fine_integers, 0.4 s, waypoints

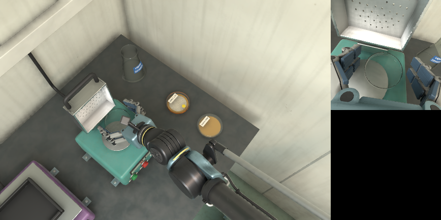R 865 -56 965, 87 0 -50, 0 -100 1, 108. Camera 480 141 1884, 27 -32 -91, -77 -64 -1
86451,-5566,96457,27156,101,15654,10787

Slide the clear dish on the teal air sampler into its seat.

86434,-5526,96493,27152,103,15664,8184
